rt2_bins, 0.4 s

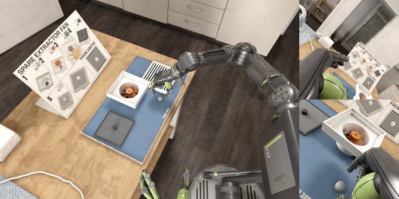R 492 -340 58, 2 19 -98, 99 -13 -1, 30, tips 15 16 124, 15 78 126, 6 44 74, -10 41 66, -21 39 60. L 450 86 299, 23 -97 -12, -97 -22 -6, 96, tips 15 12 123, 21 -106 124, 4 -106 125, -13 -107 122, -28 -104 102. Camera 474 245 926, 6 -53 -85, -99 -11 0

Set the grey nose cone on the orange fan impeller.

0 128 128 119 126 128 128 195 128 132 128 128 123 128 128 128 128 128 128 128 128 128 128 128 128 128 128 128 128 0 128 128 128 128 128 128 128 128 128 128 128 128 128 128 128
